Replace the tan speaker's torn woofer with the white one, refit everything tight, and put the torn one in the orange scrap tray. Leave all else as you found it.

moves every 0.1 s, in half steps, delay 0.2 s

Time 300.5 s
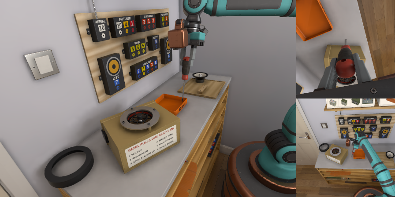C527 R538553419482597483567499425030

R591534624501632513500
R593534625503632514500
R597534626506630513500
R598534627508630514500
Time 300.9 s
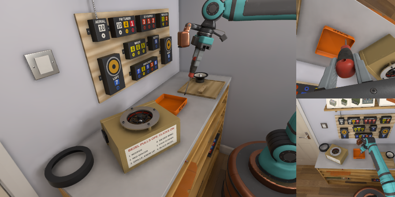C527 R552559438469595499500499400030

R600534627511630511500
R603534626513632510500
R605534627514632508500
R608534624517632507500
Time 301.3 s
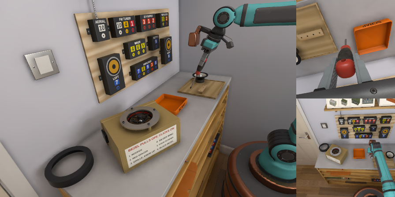C527 R567565459471593524434499425030

R609532622518632503500
R610532620518630498500
R605530610517622496500
R595530597515610495500
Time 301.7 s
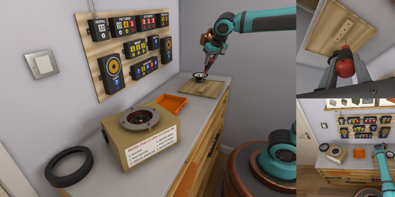C527 R584571478494589545401499488030

R577536577513590494500
R557546557509568495500
R537552536506544496500
R521550519503524497500
